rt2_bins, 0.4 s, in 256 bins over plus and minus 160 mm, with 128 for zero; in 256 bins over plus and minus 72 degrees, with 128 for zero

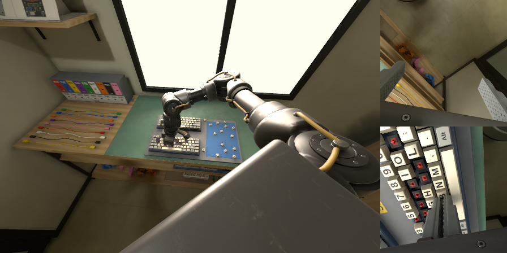R 502 -155 836, 9 12 -99, -78 62 0, 3. L 433 450 1194, 0 0 -100, 0 100 0, 110. Head -33 50. Camera 116 -41 1455, 54 -35 -77, -54 -84 0

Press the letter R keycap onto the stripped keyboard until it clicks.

0 100 89 144 121 133 124 204 128 128 128 128 128 128 0 128 128
